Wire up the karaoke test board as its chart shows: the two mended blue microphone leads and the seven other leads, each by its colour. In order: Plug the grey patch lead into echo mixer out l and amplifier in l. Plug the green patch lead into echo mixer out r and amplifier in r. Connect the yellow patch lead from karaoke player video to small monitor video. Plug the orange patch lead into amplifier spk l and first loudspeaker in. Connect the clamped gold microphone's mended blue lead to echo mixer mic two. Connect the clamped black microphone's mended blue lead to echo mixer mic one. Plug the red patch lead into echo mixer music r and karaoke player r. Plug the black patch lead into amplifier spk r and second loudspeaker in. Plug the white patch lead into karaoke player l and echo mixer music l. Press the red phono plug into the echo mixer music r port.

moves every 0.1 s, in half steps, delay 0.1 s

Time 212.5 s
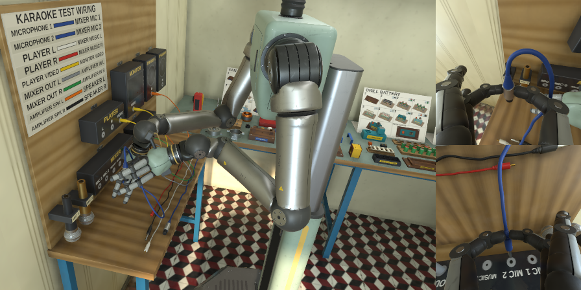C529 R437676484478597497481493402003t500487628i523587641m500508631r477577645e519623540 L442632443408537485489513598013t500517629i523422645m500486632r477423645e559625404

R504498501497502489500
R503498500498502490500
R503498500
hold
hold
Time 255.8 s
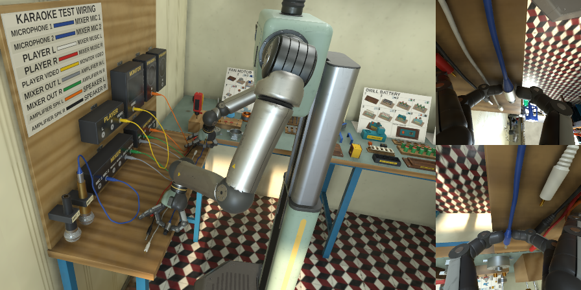C529 R502704619494591542400493501009t500485628i523601631m500512630r477602629e580604609 L473703462479591463594507465018t500521627i523398629m500485631r477398629e522621412

Rt500502499m500495497 Lt500502502m500501500
Rt500509495i500499501m500484490r500496504 Lt500496499i500501501m500510494r500503502
Rt500515491i500496503m500475482r500494505 Lt500489496i500504503m500520487r500506505
Rt500517489i500493505m500473479r500494505 Lt500484493i500507506m500525481r500506505
Ri500492506r500494505 Li500509507m500523484r500506505
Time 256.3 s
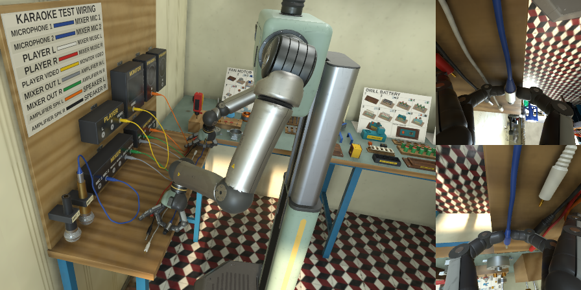C529 R502704619494591542400493501007t500485628i523599632m500510630r477598633e580604609 L472704462479591464594508465013t500520626i523398630m500489628r477401632e522621412

Rt500518488i500492506m500473479r500494505 Lt500482493i500510508m500523485r500506505
Rr500493505 Lr500507505
Ri500493505m500473479 Lt500483492i500510507m500524484r500507504
Lr500507504
Rt500519487i500493505r500496503 Li500509507r500507504
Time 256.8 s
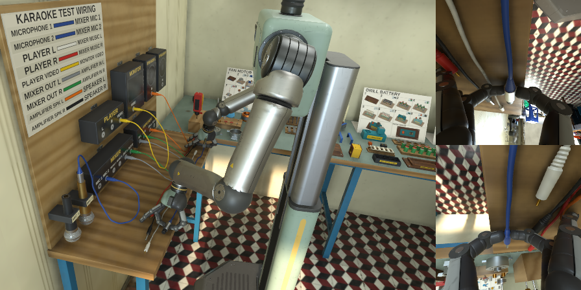C529 R501703619492591541400491501007t500485629i523595635m500510630r477589639e580603609 L472703462478591465593509466012t500519627i523402633m500489629r477412640e521620411

Rm500472478r500495503 Lr500507504
Rr500497502 Lr500507504
Rr500500499
Rr500499500
R506504500 L504508496
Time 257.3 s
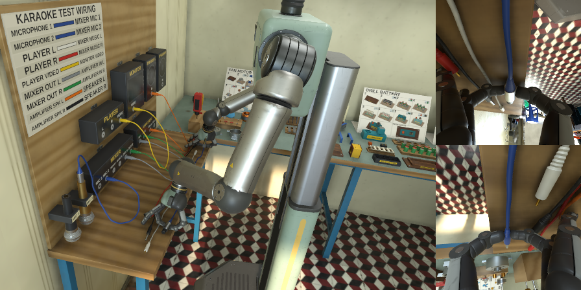C529 R501703619492591541400491501007t500485629i523595636m500510631r477586642e580603609 L472703462478591465593510466012t500518627i523402634m500489629r477420645e521620411

R506498500r500495502 L504502496497500494500
R506490500 L504494496
R507484498t500520486r500495502 L504486496
R507478498r500496502 L504480496
R504472498501500499500m500472478 L506474497t500484490i500504503r500501500
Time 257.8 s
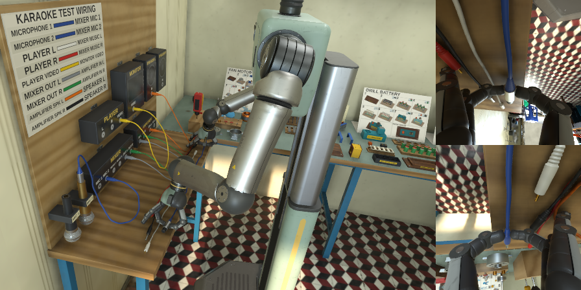C529 R502701619494591541400492501007t500485630i523587641m500510631r477580644e581603609 L472701462479591464594508466012t500518627i523408638m500489629r477421645e524621411

R506464497t500516489i500501499m500476483r500496502 L507466498t500487493i500503502m500520488r500502501
R510454495t500513492i500501500m500481488r500495502 L513454498t500491495i500503502m500515492r500504501
R515442495t500510494i500502499m500484491r500497501 L518442495t500493497m500511495
R521434492500498500500i500504498m500484490r500499500 L525434496i500501500r500501500e560512517
R529434489500496500500t500512493m500482489r500502499 L532436497t500491495i500499499m500514492e560510520
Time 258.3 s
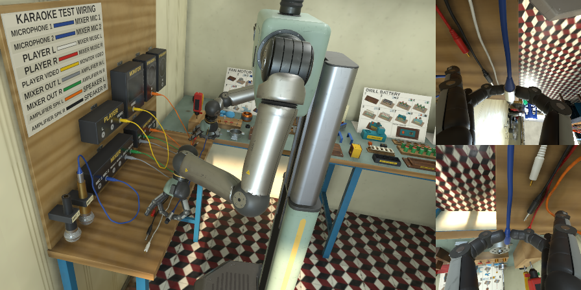C529 R504688618494591541400493501007t500486630i523586642m500510632r477574646e588603605 L475689461480591464594507466013t500519627i523413641m500488631r477425646e534624413

R536452484501494499500t500514491i500502499m500479486 L540452498t500489494m500517489r500498499e551506509
R537472480501492499500t500515490m500477483r500502499e532470513 L541470500t500488493m500520487e537502501
R529488480500492500500t500516489m500476482e518458536 L534486501t500487492m500521486e522500496
R519496485500492500500t500513492i500500499m500480487r500499501e510464534 L524496503t500490495i500497498m500516491r500501501e513498495
R510500493t500510494m500484490r500499501e505484515 L513500501t500493496m500512494e504500498
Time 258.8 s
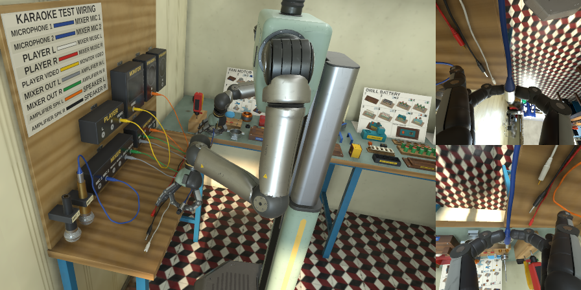C529 R513679614491591541400493494007t500486630i523588641m500510632r477577645e598597603 L485679462480591464594507466012t500518627i523416643m500488630r477423645e547625415

Ri500498501e501496501 Li500496497r500500501e501500501
Ri500494503r500501500 Lr500499500
Rr500501499
hold
Ri500496502r500501499
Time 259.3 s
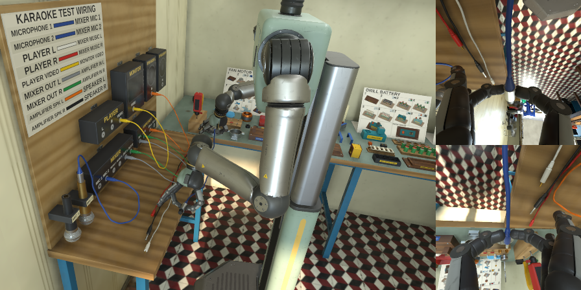C529 R513679613491591541401493493007t500486630i523582643m500510632r477576646e599595605 L486679462480591463594507466013t500519627i523417644m500488631r477423646e547625414

hold
hold
hold
hold
hold
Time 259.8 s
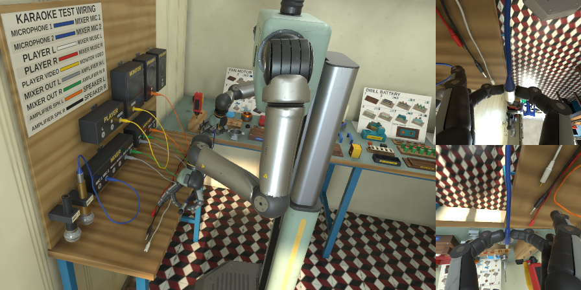C529 R513679613491591541401493493007t500486630i523579645m500510632r477577645e599595605 L486679462480591463594507466013t500519627i523417644m500488631r477423646e547625414

hold
hold
hold
hold
hold
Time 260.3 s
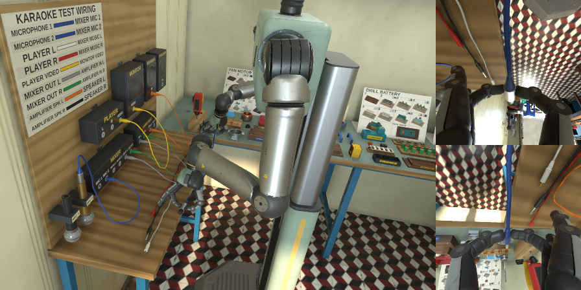C529 R513679613491591541401493493007t500486630i523579645m500510632r477577645e599595605 L486679462480591463594507466013t500519627i523417644m500488631r477423646e547625414

hold
R501498490500498500500 L500496497503498503500
R499498480500494500500 L498494496507496504500
R495498471501492499500 L497490494512494505500
R491496462501488499500 L495486493516490506500
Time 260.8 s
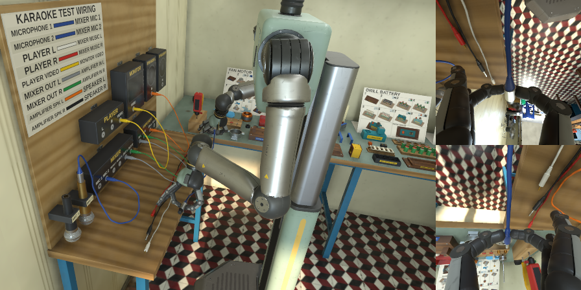C529 R513679611490591541401493490007t500486630i523579645m500510632r477577645e598594606 L485678462479592466594510468013t500519627i523417644m500488631r477423646e548625413

R490496452500486500500 L494482492520486508500
R489498444500482500500 L491480492523486510500
R485496434499478499500 L491478492526484513500
R483496427499478499500t500511493i500499500m500483489 L488478492529482513500
R483498421499476499500m500484490 L488476492529482513500
